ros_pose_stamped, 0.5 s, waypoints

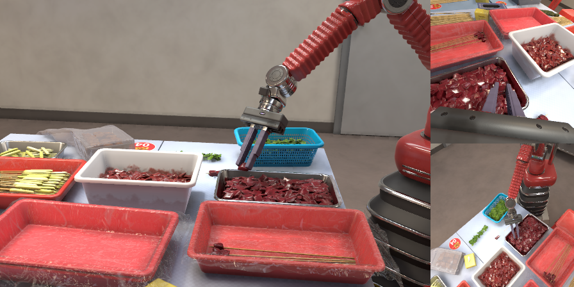R 730 -244 96, 63 13 -76, 21 -98 0, 21. Camera 1655 701 613, -62 -72 -33, -76 65 2
pose: {position: {x: 0.7301, y: -0.2439, z: 0.0958}, orientation: {x: -0.934, y: -0.099, z: -0.342, w: 0.036}}
gripper: {position: 0.0205}

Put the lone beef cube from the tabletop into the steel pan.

pose: {position: {x: 0.7297, y: -0.2442, z: 0.0728}, orientation: {x: -0.933, y: -0.100, z: -0.343, w: 0.036}}
gripper: {position: 0.0188}
